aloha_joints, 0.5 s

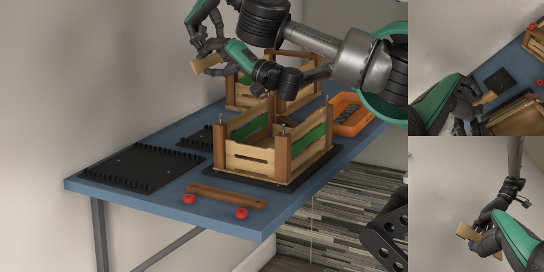R joints 77 17 -85 105 -39 -86 88, 594 63 254, 94 0 -35, 35 0 94, 23, tips 15 28 124, 24 66 126, 6 67 125, -10 43 56, -22 42 51. L joints 118 10 -87 57 88 -91 47, 610 3 278, -32 0 -95, -95 2 32, 22, tips 15 -28 124, 24 -65 125, 6 -65 125, -10 -40 66, -22 -39 59. Torso joints 193. Base. Camera -284 1435 667, 51 -79 -35, -84 -54 -3
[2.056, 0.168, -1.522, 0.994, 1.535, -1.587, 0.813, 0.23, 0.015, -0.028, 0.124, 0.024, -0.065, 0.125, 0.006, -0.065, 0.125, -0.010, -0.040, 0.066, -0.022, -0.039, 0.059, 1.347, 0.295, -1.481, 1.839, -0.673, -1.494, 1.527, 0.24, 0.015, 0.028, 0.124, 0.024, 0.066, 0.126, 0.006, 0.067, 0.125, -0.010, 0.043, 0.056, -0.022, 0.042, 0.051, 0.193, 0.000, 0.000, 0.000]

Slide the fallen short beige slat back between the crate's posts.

[2.046, 0.182, -1.522, 1.025, 1.530, -1.582, 0.830, 0.23, 0.015, -0.028, 0.124, 0.024, -0.066, 0.125, 0.006, -0.065, 0.125, -0.010, -0.040, 0.065, -0.022, -0.039, 0.060, 1.347, 0.295, -1.481, 1.839, -0.673, -1.494, 1.527, 0.09, 0.015, 0.039, 0.121, 0.023, 0.061, 0.124, 0.006, 0.063, 0.124, -0.010, 0.043, 0.056, -0.022, 0.042, 0.051, 0.193, 0.000, 0.000, 0.000]
